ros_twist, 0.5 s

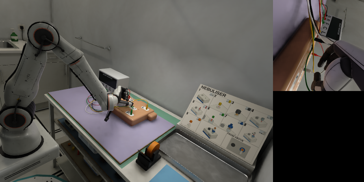R 680 -111 917, 91 -28 -31, 31 95 5, 8, tips 24 46 155, 25 88 156, 9 62 105, -14 57 94, -30 55 84. Base. Camera -98 -721 1424, 74 54 -39, 64 -75 16

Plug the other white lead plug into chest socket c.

twist: {linear: {x: -0.004, y: 0.001, z: 0.036}, angular: {x: 0.00, y: 0.00, z: 0.00}}
gripper: {position: 0.007}
thumb: {thumb_x: 0.000, thumb_y: 0.000, thumb_z: 0.000}
index: {index_x: -0.001, index_y: -0.002, index_z: 0.000}
middle: {middle_x: 0.000, middle_y: 0.000, middle_z: 0.000}
ring: {ring_x: 0.000, ring_y: 0.000, ring_z: 0.000}
little: {little_x: 0.000, little_y: 0.000, little_z: 0.000}
cmd_vel: {linear: {x: 0.000, y: 0.000}, angular: {z: 0.000}}
